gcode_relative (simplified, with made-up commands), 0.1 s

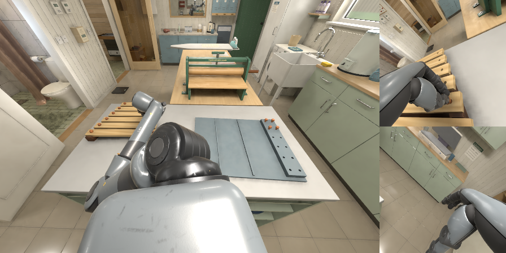R 586 -68 337, 0 0 -100, 100 0 0, 96, tips 17 -13 122, 29 106 123, 6 107 125, -18 107 121. L -101 659 90, 0 0 -100, 32 -95 0, 0, tips 17 -40 123, 24 -52 125, 6 -49 123, -13 -41 61. Base. Head 83 45. Camera 60 80 585, 9 71 -70, 99 -12 0

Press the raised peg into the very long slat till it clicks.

T2 G91 G1 X0.0 Y-0.3 Z-4.6 A0.0 B0.0 C0.0 S0.2
T2 M100 (thumb) 0.7 -1.8 -1.1
T2 M100 (index) 0.0 1.8 -0.1
T2 M100 (middle) 0.0 1.6 -0.2
